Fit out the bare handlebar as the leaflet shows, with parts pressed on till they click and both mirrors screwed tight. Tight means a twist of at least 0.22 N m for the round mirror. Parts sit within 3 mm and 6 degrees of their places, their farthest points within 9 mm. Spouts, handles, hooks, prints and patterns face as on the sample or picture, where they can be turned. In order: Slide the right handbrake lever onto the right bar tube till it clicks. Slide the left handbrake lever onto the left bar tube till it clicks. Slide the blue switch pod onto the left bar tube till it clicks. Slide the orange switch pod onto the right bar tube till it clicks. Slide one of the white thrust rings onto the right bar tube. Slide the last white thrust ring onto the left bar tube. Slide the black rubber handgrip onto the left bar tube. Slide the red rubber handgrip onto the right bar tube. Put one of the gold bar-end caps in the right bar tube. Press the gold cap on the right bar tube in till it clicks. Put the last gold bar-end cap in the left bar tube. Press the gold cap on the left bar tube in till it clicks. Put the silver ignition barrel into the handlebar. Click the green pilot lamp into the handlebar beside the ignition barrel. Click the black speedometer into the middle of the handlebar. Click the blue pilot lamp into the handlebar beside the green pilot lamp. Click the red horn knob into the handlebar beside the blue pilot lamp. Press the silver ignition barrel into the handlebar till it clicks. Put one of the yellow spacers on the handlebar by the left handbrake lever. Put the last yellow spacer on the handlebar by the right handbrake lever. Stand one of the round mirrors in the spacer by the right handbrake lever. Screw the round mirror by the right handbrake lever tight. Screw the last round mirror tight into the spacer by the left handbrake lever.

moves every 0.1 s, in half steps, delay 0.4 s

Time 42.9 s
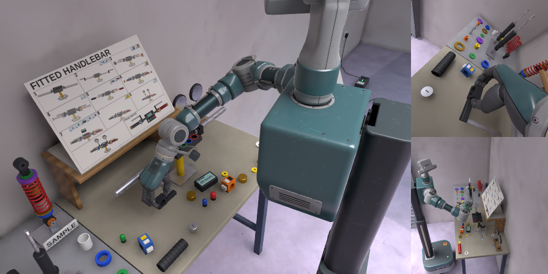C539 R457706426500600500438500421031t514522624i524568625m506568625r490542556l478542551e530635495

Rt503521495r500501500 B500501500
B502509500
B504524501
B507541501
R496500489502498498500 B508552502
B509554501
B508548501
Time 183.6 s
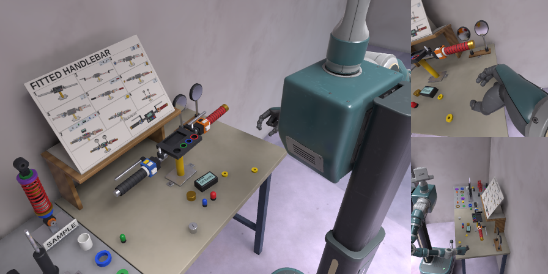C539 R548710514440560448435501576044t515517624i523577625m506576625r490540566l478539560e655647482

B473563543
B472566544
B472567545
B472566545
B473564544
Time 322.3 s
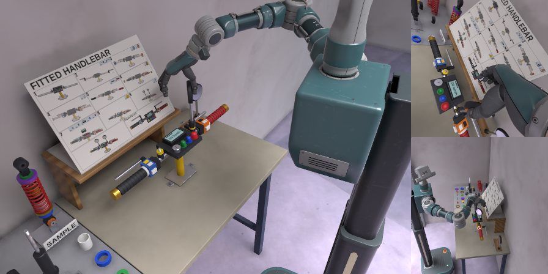C539 R472648491500600500400500496080t515498624i521593625m504593625r488593622l473594608e569599531

Rt502503500m500499500l500499501
R504500499500498500500t500501500i500495500m500495500r500496500l500495502
R508500501500494500500t499500500l500496501
R511500504500492500500i500495500m500495500r500496500l500495501
R513500506500492500500i500495500m500495500r500495500l500496500
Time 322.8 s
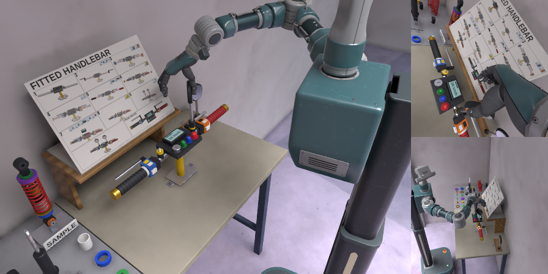C539 R472648491500600500400500496079t515499624i521593625m504593625r488593622l473594608e569599531

R513502506500492500500i500495500m500495500l499499499
R513502506500492500500i500495500m500495500r500495500l499502499
R511500506500492500500i500495500m500495500r500495500l499503498
R511500504500492500500i500495500m500495500r500495500l499504498
R509500504500492500500i500495500m500495500r500495500l499508498
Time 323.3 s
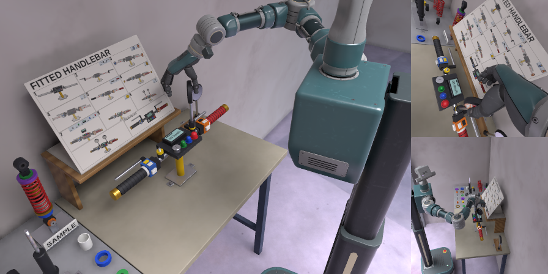C539 R474649492500600500401500489071t515499624i521585625m504585625r488586622l473583611e572600532

R509502504500492500500i500495500m500495500r500495500
R509500504500494500500i500495500m500495500r500495500
R510500502500494500500i500495500m500495500r500495500
R510500502500494500500i500495500m500495500r500495500
R508500501i500495500m500495500r500495500
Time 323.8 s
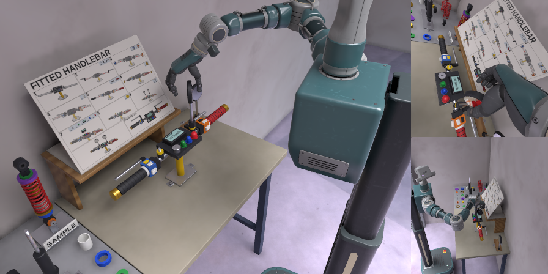C539 R477649494500600500402500482063t515499625i521577625m504577625r488578622l473588610e576601532

R508500503502496500500i500495500m500495500r500495500
R506500501502496500500i500495500m500495500r500495500
R506500501500494500500i500495500m500495500r500495500
R506500499i500495500m500495500r500494500
R506500499500496500500i500495500m500495500r500494500
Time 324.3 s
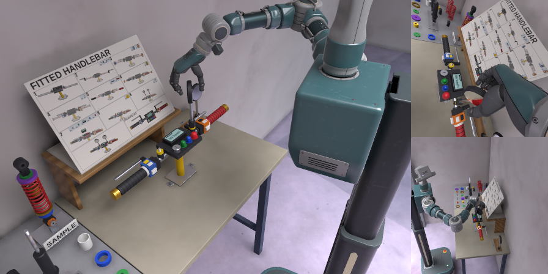C539 R479649496500600500403500478054t515499625i521568625m504568625r488570622l472590609e578602533

R504498499i500494500m500495500r500494500
R502498500i500496500m500495500r500494500
Ri500499499m500495500r500494500
R504500499500504500500m500495500r500494500
R502500498500512500500t501505500i500494498m500498499r500495500
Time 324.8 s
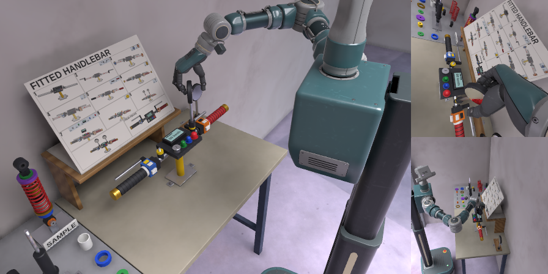C539 R480649497500600500403500475046t515499625i521562626m504560625r488560622l472590609e580602533

R502500498500522500500t501522500i499486496m501495497l500499500
R500500498500534498500t502539496i499478492m501490494r500494497
R502500500500540498500t503546490i498475488m501488493r501492496l500498501
R504498501502542500500t503531491l500497501
R506498499502542500500t504533484i495470487m501480494r501494497e486488497
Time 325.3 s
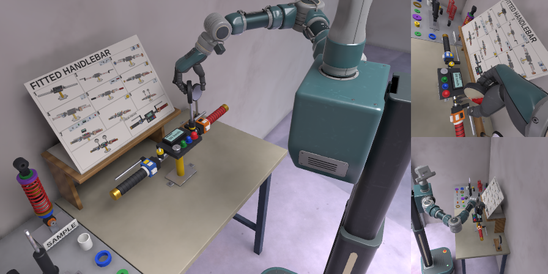C539 R479649497499600500402499482036t515507625i521559625m504557625r488555623l472590609e580602533

R504498501500542500500i495469487l501499500
R504498501500542500500t504533484i495468485
R506502501500542498500t504535483
R508502499501542496500t505538482i496473485r500496498l500499500
R510502500501544496500i496475486
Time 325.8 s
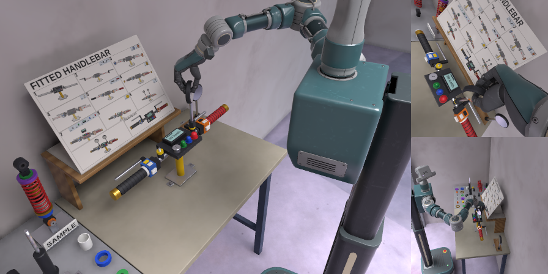C539 R478649497499600500401499517010t515527623i522552626m504552626r488553621l472586610e576600532

R508502499500544498500
R508502499500542498500
R509502498500542498500t507538482m502482490l500499500
R507502497501544496500e457488490
R507502497499538496500
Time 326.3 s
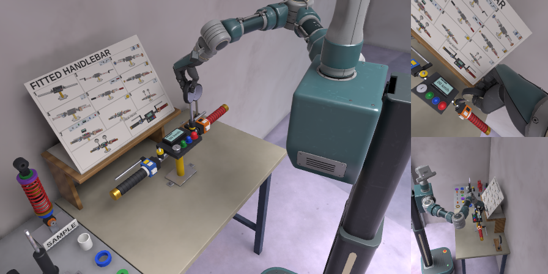C539 R477649498499600500414499550010t513526623i521549625m503551627r487554621l472585610e570599531

R507502495498530498500
R507500495500520498500t510539482i497477487m501481489
R507500495500512498500
hold
Rt512540482i497478488
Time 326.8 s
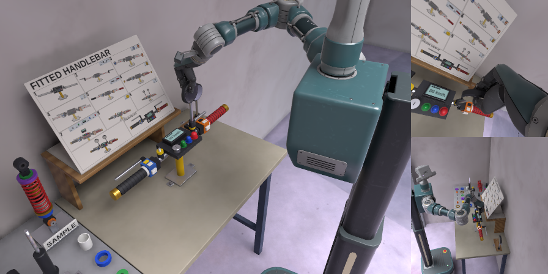C539 R477649499499600500433499574010t511525623i521548625m504551627r487556622l472584610e561597529

Rt512539483i497479489m501482490r501494498
R510500492498490498500t506520495i499490496m500491496r500497499
R512500490498468498500t499500500i499500500m500499500r499500500
R514500488498452498500t499499500i499501500m501501500r500501500
R517502487498448500500t499498500i499501500m501501500r500502500l500502500
R514504488498460500500t500497500i500499499m500500499r500503500l500504500
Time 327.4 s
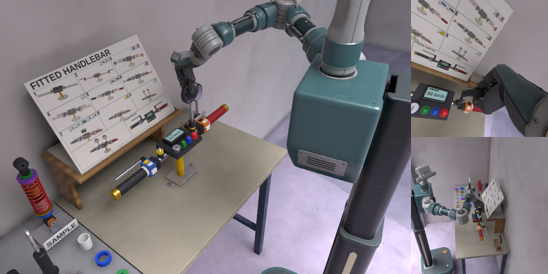C539 R477649499499600501436499577010t512524623i521547625m504551627r487556622l472584610e561597529

Rt500496500i499498498m500501499r500504500l501502500
R508498491500492498500t502494500i500509497m500512499r500508500l501505498
R508488491t502491500i500519495m500520496r500512500l500510496
R505466493t503493501i499523495l500508497e504482499
R501442496t502498501i499515498m500508499r501506499l500506497e503472496
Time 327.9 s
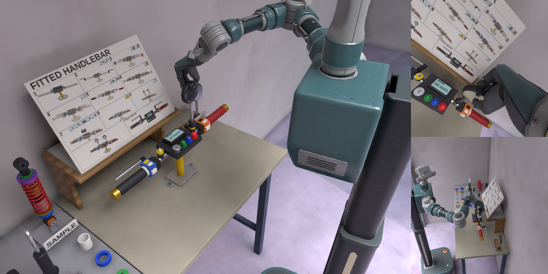C539 R478649498499600500413499550019t511522623i522557627m504556628r487558622l471588610e570599532

R498438498t501502501i500501502m500500501r501505499l501501499
R498450498t501505500i500494502l501500500
R501470496t500505500r500502500l500501500
Rt500504500l499500500
Rl500498501
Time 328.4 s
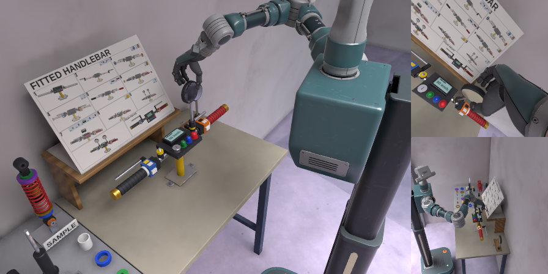C539 R480641497500600500412500548048t514514624i521580623m504575625r487571622l472597606e571595531

Rl500497501
Rl500496502
Rl500496502
Rl500496501
R499500496l500496501
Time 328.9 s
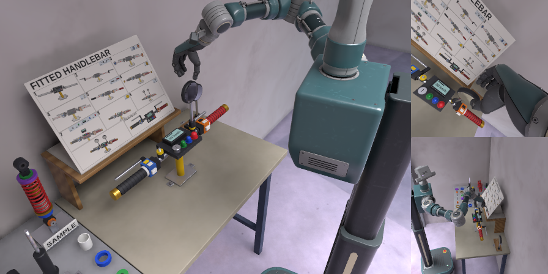C539 R479636497500600500412500548039t515520625i521573625m505574625r488574621l472594607e570594531

Rl500497500
Rl500499500
Rl499500499
Rl499500499
R502500500l500496499
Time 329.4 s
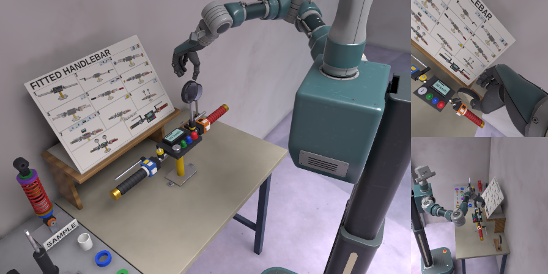C539 R479636497500600500412500548039t515520625i521573625m505574625r488574621l473584611e570594531

R502504513l499499498
R500512533l499498498
R499524563l499501499
R498534589l500498499
R498542609500500500500e549526509
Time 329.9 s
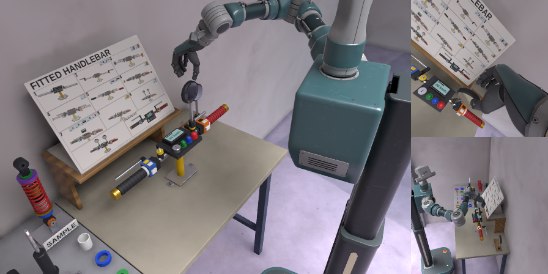C539 R479636499500600500412500548038t515520625i521573625m505574625r488574621l473578610e571594531

R499546618e542524506
R500552620e532524504
R501560616e524524502
R500570612
R501578606
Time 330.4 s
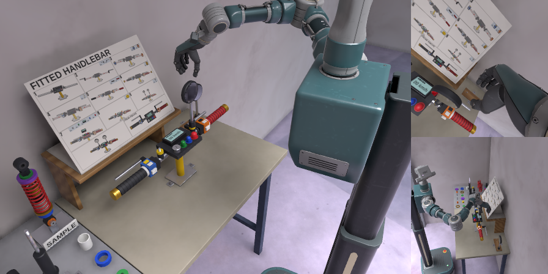C539 R479645521500600499412500548038t515520625i521573625m505574625r488574621l472576609e580600533

R503580604
R504580602
R503574594
R501564582
R500546557
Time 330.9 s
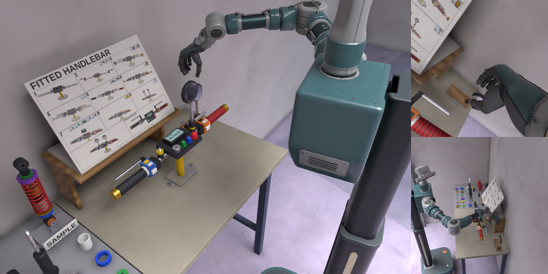C539 R479664551500600499412500548038t515520625i521573625m505574625r488574621l472576609e583607533

R502526533
R502510511e488498500
Re492498501
hold
hold
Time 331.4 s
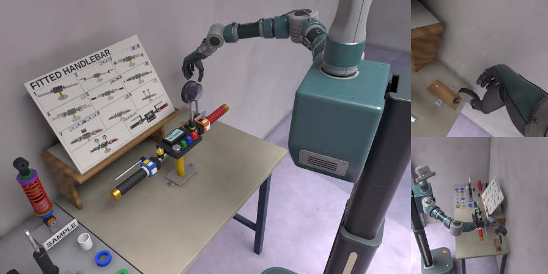C539 R480679570500600500412500548038t515520625i521573625m505573625r488574621l472576609e578612533

hold
hold
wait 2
R503504496
R503514496
R503528496
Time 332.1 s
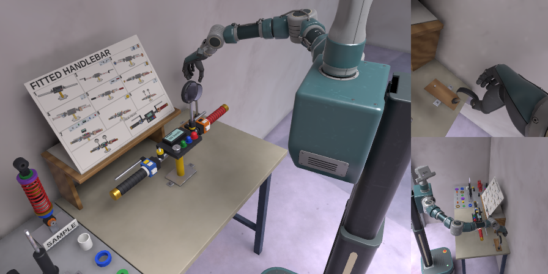C539 R480679570500600500412500548038t515520625i521573625m505573625r488574621l472576609e578612533

R501536496
R501538496
R501536496
R500532498
R501528496
R501520496
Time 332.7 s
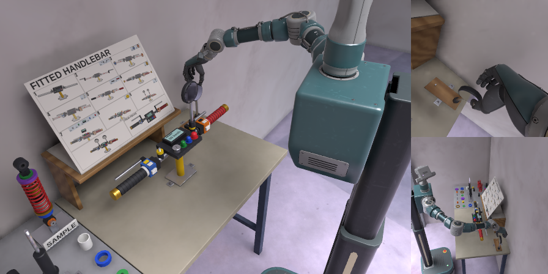C539 R480685570500600500412500548038t515520625i521573625m505573625r488574621l472576609e576614533

R503512496
hold
R501500496
R501498496
hold
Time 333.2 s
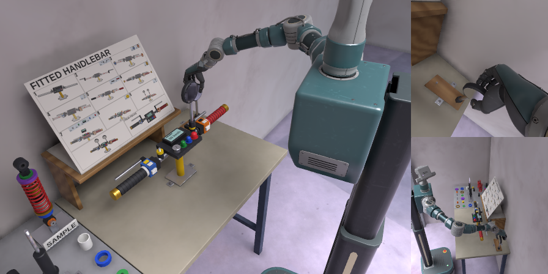C539 R480693570500600500412500548038t515520625i521573625m505573625r488574621l472576609e575617532

Rt500503500i500498500m499497500r500498500l500496500
Rt500505500i500496500m499495500r500496500l500494500
Rt500505500m500495500r500496500l500494500
Rt500505500i500496501m500494500r500496500l500495500
Rt500505500i500496501m500495500r500496500l500495500
Rt500505500i500495500m500494500r500496500l500495500
Rt500505500i500493500m500494500r500496500l500495500
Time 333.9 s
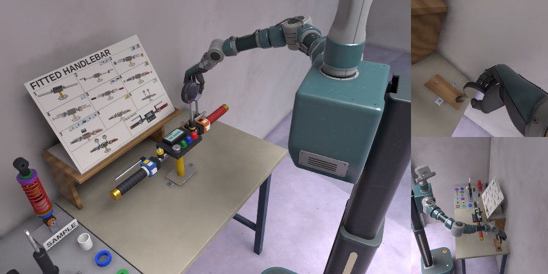C539 R480693571500600500412500548030t515524625i521570625m504569625r488570621l472570609e575617532

Rt500505500i500493500m500494500r500496500l500495500
Rt500505500i500494500m500494500r500496500l500496500
Rt500501500i500498500m500494500r500496500l500495500
Rt500507498i500495498m500498499r500493500l500494500
Rt502518493i500490496m500497497r500491500
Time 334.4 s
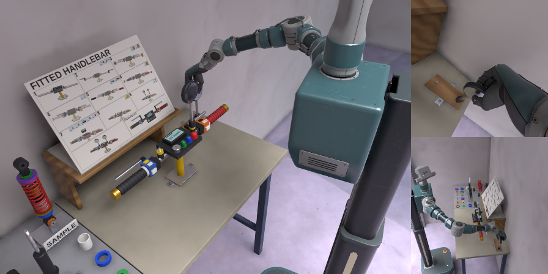C539 R480693571500600500412500548016t515531625i521563626m504561626r488565621l472563609e575617532

Rt503528488i499486494m501494496
Rt503529488i499484494m501492496r500497499
Rt502527489r500496498
hold
hold
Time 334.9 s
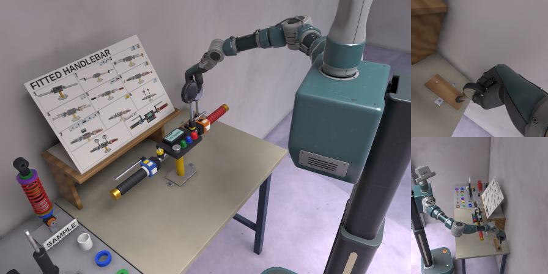C539 R480693571500600500412500548011t515533624i521560626m504558625r488556622l472555609e575617532

R501492496
R501484496
R501466496
R503450496e506480503
R504426491500498498500e514472503
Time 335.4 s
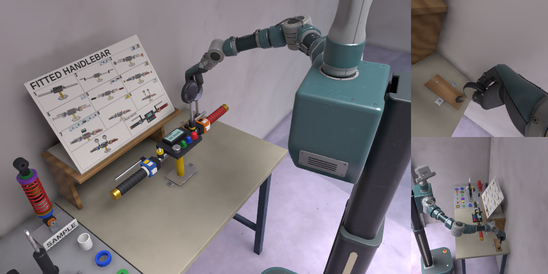C539 R480693570500600500412500548010t516534624i521560626m504558625r487555622l472555609e575617532

R504404487502494498500e518466503
R506384479504488499500e524462504
R509374473506482499500
R512368470507480497500
R510366467507480497500
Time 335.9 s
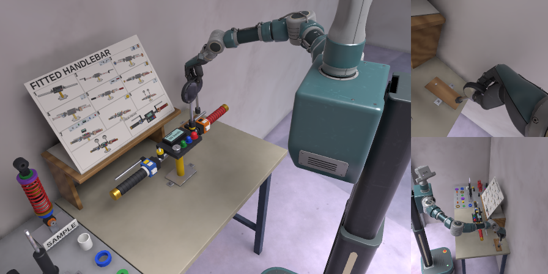C539 R480676569500600501411500546010t516534624i521560626m504558625r487555622l472555609e579611533

R504378454505480497500
R497398436502480498500
R485424414500482498500e496474497
R477448392500484498500e486476497
R470464377498484500500e476482498
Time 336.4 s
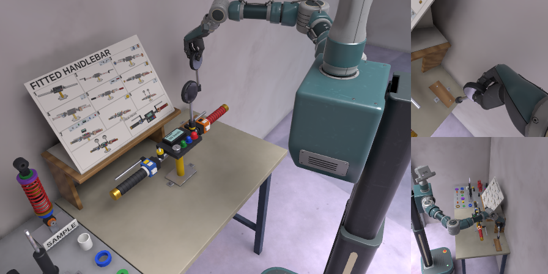C539 R482647562501600506405499531010t516534624i521560626m504558625r487555622l472555609e585603533

R467472370496486499500e470484497
R465472368496486499500
R465472368496486499500t501527489r501495498
R465472368496484499500
R467474368496484499500
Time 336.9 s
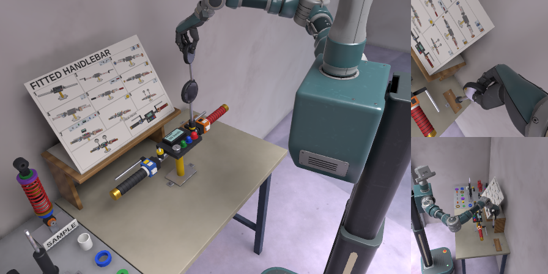C539 R476633536501600506401500517010t516534624i521560626m504558625r487555622l472555609e580597532

R467474368496484499500e436472482
R467474368496486499500e433468478
R465472368496486499500e428470473
R467476370498484500500e425476468
R469490380498482500500e430486469
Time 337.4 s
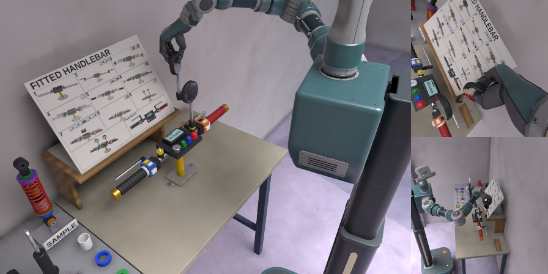C539 R466627502501600503400501504010t516534624i521560626m504558625r487555621l472555609e566592530

R473510393498480500500e438500472
R479546417496476501500e454522483
R482576442498474502500e469540494
R490590466498476502500e482546501
R496580479500482502500t500526489
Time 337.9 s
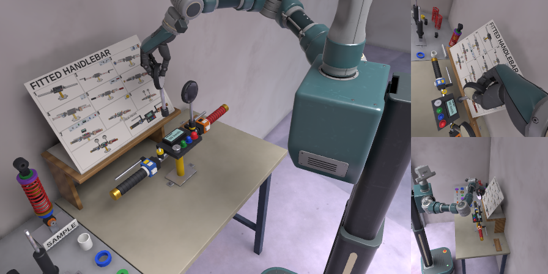C539 R457624471502600501401502489010t516534624i521560626m504558625r487555621l472555609e547586522

R500554490500490502500
R501528494
R501510496
hold
hold
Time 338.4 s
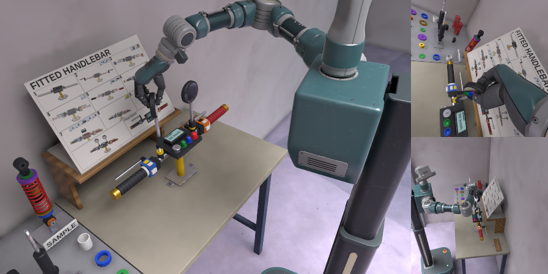C539 R454643463501600500404501471010t516534624i521560626m504558625r487555621l472555609e542595521

hold
R500502498500496502500
R498504498500494502500
R498506498500494502500
R499504496
R501504496
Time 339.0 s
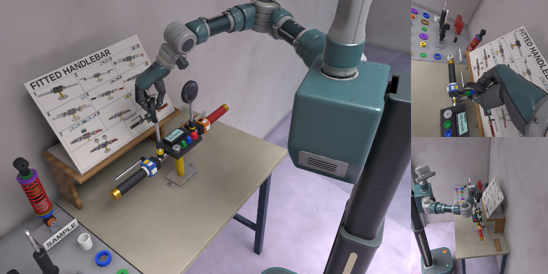C539 R454644463500600500404500470010t516534624i521560626m504558625r487555621l472555609e542597521

hold
hold
hold
hold
R502500498
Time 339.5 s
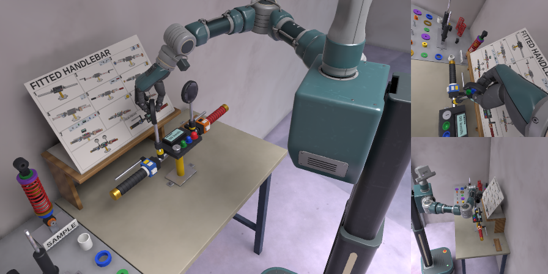C539 R454646463499600499405499468010t516534624i521560626m504558625r487555621l472555609e542598522

R502504498
R502506498t499526489m500493497r501494497
R501506496
R501504496
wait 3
R503502496
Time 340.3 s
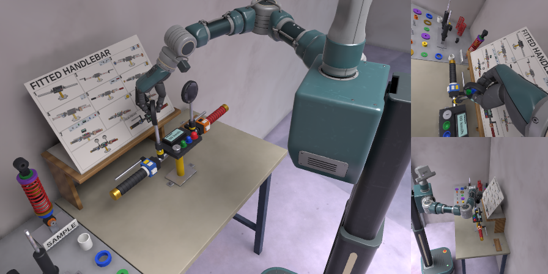C539 R454647463499600499405499468010t515534624i521560626m504558625r487554621l472555609e542599522

R501506496
R501506496
R500504498
R500504498500502500500
R500504498500506500500
R500504498500514500500
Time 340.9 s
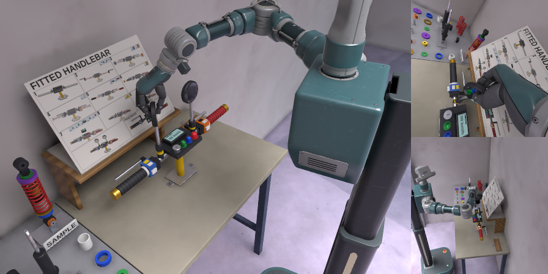C539 R454648463499600499405499468010t515534624i521560626m504558625r487554621l472555609e542599522

R500502498500522498500
R498502498500530498500
R498500498502536500500e489486492
R500498498502538500500
R500494498500536500500
R500492498500530500500
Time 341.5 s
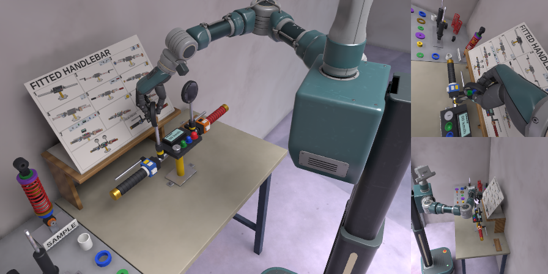C539 R454648463499600499402499479010t515533624i521560626m504558625r487555621l472555609e541598521

R500492498502522500500
R501492496502512500500
hold
hold
R501494496t499520493i499488496m500495498r501496498
